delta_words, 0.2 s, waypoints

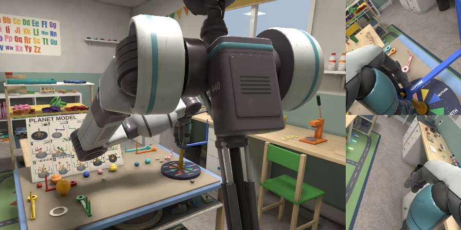R 278 184 1580, 0 100 1, -29 -1 96, 119, tips 21 -14 152, 30 130 154, 6 130 155. L 60 379 1173, 4 100 -1, 39 -2 -92, 22, tips 21 -37 153, 34 -79 155, 8 -79 154. Camera 536, 1 20 98, 100 -3 0

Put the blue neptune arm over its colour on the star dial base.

R right 1t500500500i500500500m500500500 L right 1 down 31 away 1 ccw 1 close 15t504473491i498514496m500513495
